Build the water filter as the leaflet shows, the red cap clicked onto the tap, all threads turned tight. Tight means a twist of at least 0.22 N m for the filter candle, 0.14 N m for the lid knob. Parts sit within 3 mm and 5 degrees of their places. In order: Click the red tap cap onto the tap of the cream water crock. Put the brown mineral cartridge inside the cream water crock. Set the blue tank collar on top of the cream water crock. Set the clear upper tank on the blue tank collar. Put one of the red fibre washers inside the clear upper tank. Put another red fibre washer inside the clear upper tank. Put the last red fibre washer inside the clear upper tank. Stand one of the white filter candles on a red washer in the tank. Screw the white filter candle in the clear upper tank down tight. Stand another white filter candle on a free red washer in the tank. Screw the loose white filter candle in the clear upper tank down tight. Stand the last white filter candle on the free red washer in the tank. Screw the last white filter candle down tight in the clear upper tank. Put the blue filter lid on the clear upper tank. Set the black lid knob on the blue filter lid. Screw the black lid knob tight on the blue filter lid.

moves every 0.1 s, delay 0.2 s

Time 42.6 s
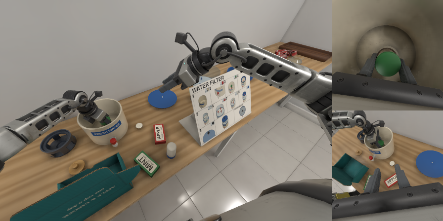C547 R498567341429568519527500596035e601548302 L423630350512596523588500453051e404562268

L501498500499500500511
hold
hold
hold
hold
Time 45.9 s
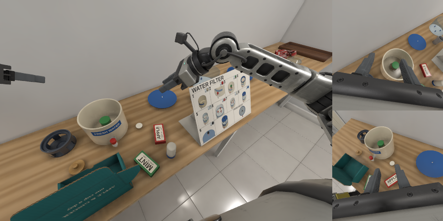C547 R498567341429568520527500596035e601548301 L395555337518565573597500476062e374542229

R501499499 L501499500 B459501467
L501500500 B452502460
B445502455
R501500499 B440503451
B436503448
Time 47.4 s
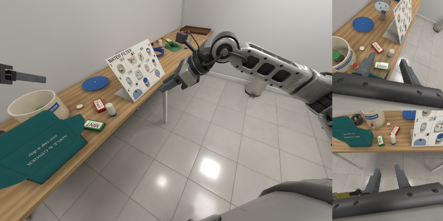C547 R498566341429568520527500596035e600548302 L395555338518565573597500476062e374542230

B478501482
R498501501 L498501500 B488500489
B498500495
B507500494
B515500486
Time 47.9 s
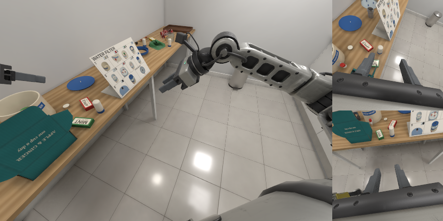C547 R498566341429568520527500596035e600548303 L395555338518565574597500476062e374542230

B523499476
R501501501 L502501502 B531499467
B539498460
B546498453
R501501501 B552498446
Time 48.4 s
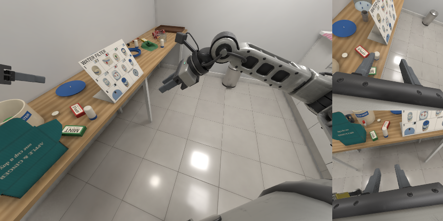C547 R498566341429568520527500596035e600548303 L395555338518565574597500476062e374542230

L500500502 B557497440
B562496436
L501500501 B566496433
R501500501500501500500 B568496431
B569495429
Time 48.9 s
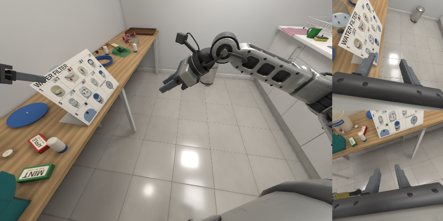C547 R498566341429568520527500596035e601548302 L395555338518565573597500476062e374542230

B569495429
B568495430
R500500500 B566496432
B563496435
B559497439
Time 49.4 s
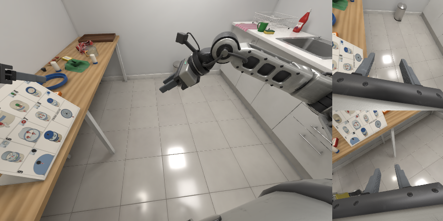C547 R498566341430568520527500596035e601548302 L396555338518566573597500476062e374542230

B554497444
B548498450
B541498457
B534499465
R499500499 L500499498 B526499473
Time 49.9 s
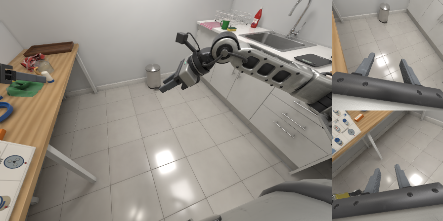C547 R498567341429568520527500596035e601548302 L396555338518566573597500476062e374542230

B518500482
L499499498 B509500490
R499499498500499500500 L499499498 B504500498
B506500503
R500499500 B514500507
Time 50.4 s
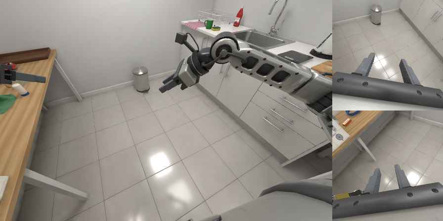C547 R498567341429568520527500596035e601548302 L395555338518566573597500476062e374542230

B523500510
B531501513
B538501516
B544501519
B549501522
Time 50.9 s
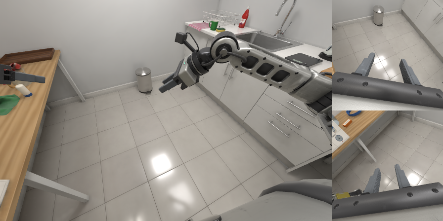C547 R498566341429568520527500596035e600548302 L395555337518565574597500476062e374542230

R499501501 B555501524
L499501500 B559501526
B563501528
B566502529
B568502530
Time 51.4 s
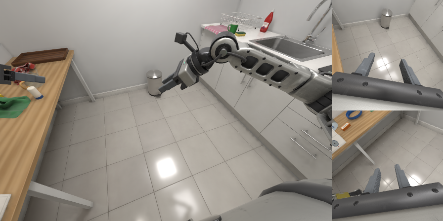C547 R498566341429568520527500596035e600548302 L395555337518565573597500476062e374542229

B570502530
B570502531
L500500500 B570502531
B569502530
B567502529
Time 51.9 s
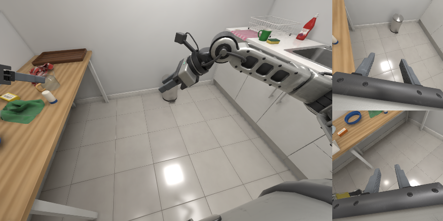C547 R498566341429568519527500596035e600548302 L395555337518565573597500476062e374542229

B564502528
B560502527
B556501525
B551501523
B545501520
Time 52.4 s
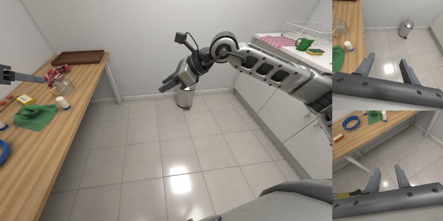C547 R498567341429568519527500596035e600548302 L395555337518566573597500476062e374542229

B539501517
R501499499 L501499499 B532500514
L501499500 B525500511
R501500499 B518500508
B510500504
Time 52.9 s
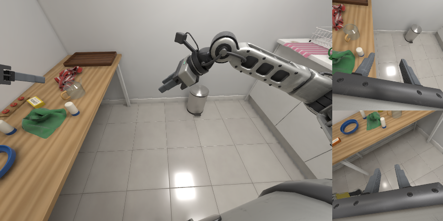C547 R498566341429568519526500596035e600548302 L395555337518566573597500476062e374542229

hold
hold
hold
hold
hold
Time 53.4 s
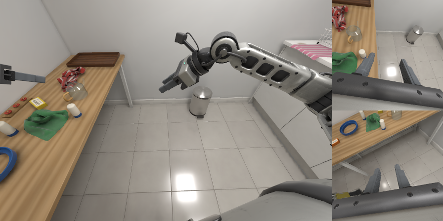C547 R498566341429568519527500596035e600548302 L395555338518565573597500476062e374542230

hold
L494499497500497500500
L486501494501493500500
L476515490501491500500
L467531486501490500497
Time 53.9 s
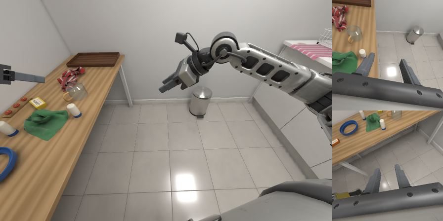C547 R498567341429568519527500596035e600548302 L394555337517566574598500478062e374541229

L463538484501489500500
L463539483501489501500
L463538483501489501500
L463538484501489500500
L463539484501489500500
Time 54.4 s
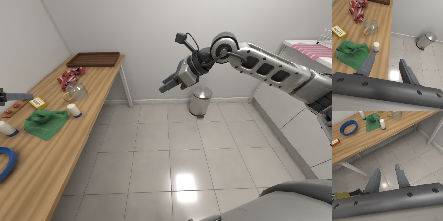C547 R498567341429568519527500596035e600548302 L377570330502564577600500497059e373541216

L464539483501489500497
L463538483501489501500
L463538483501489501500
L464538483502489500500
L464539483501489500500
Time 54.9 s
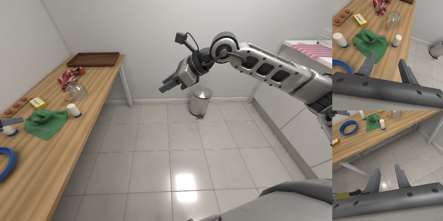C547 R498567341429568519527500596035e600548302 L357591321486562577598501518056e373541209

L464538483501489500500
L463538483501489501496
L464539484501489501500
L467539485501489500500
L478536490501490500500
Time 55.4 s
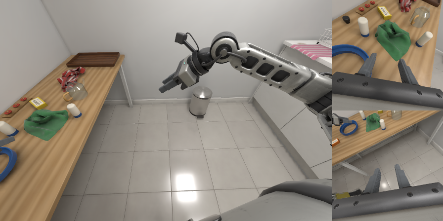C547 R498567341429568519527500596035e600548302 L337612312470560574593500538052e375548209

L490531496501492501500
L497519499
L499506499
hold
hold
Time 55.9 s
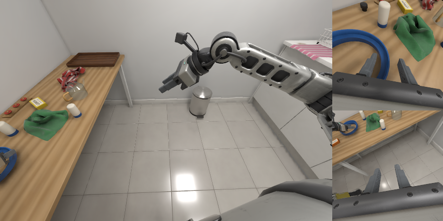C547 R498567341429568519527500596035e600548302 L327630307459559570586500551052e380562213

hold
hold
L500509501
L499518502
L500520502
L500516500
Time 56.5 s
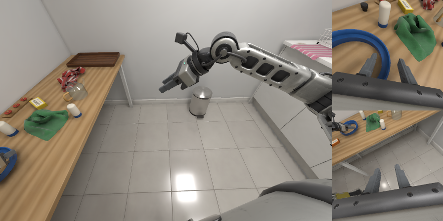C547 R498566341429568520527500596035e600548302 L327631307458559570586500551052e380563214

L500514499
L500513500
hold
L500502500
hold
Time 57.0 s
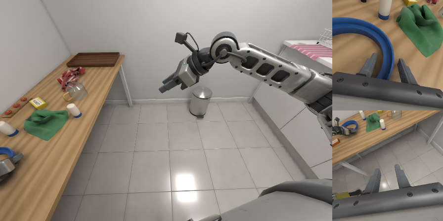C547 R498567341429568520527500596035e600548302 L327640307459559570586500551052e382568219

hold
L500501500
L500501499500500500460
L500500499500500500460
L500500500500500500460
L500500500500500500477
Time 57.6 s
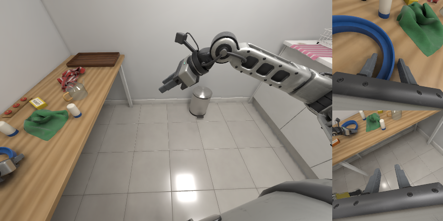C547 R498567341429568519527500596035e600548302 L327641307459559570586500551034e382568219

hold
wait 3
R494487512500503501500 L500486500
R487474524500505501500 L501471501500502500500
R484470529501506501500 L505458502499505500500e484467483
R484474531501506501500 L512451503500507500500e483460482
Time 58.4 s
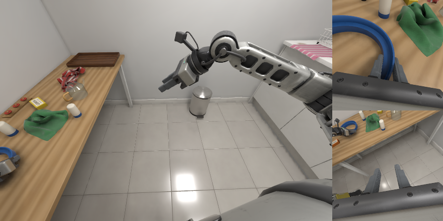C547 R498566342429568520527500596035e599548304 L327640307459559570586500551023e382567218

R484486533501506502500 L517448503500507500500e486460482
R484499531501506502500 L519449503500507500500e490462484
R490504520500504501500 L519449504500507500500e493464485
L519449504500507501500
L520449503500507500500
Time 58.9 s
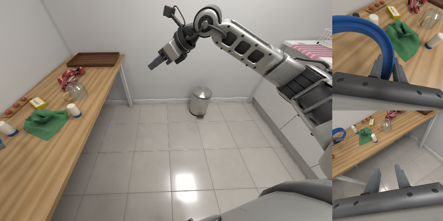C547 R489554358430566528537500593035e585546313 L332616309466559573590500543023e375548208

L519448504500507500500
L518449504500508500500
R500500500 L519449504501508500500
L519449504501507501500
L519449504500507501500
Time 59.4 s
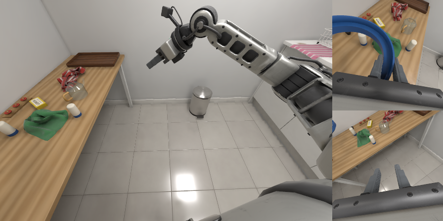C547 R487555362431565530540500592035e584546313 L344585310477559577596500529023e374533201

L518449504500507500500
L518452504500507500500
L514469503500506500500
L510487502500505500500
L505497502501503500500
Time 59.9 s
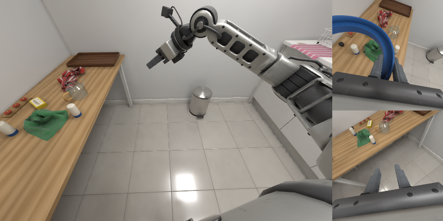C547 R487555362430565530540500592035e584546313 L354557312487559580599500516023e374528198

hold
L500500500
L499500499500500501500
hold
L500500500 B499500501
